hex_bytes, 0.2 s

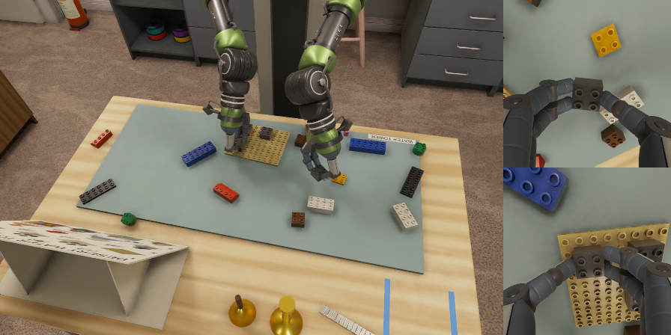R -90 780 678, 2 100 6, 33 -6 94, 26, tips 0 -20 143, 12 24 146, -12 24 146. L 123 745 545, 0 100 0, 54 0 -84, 25, tips 0 21 143, 12 -21 146, -12 -21 146. Base. Camera 816, -5 80 60, 100 6 0

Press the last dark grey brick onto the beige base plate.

8007FD7F2800800800C608007CF80280082E80380082F8037FB806806800800800EB9800800800800800800800800800800800800
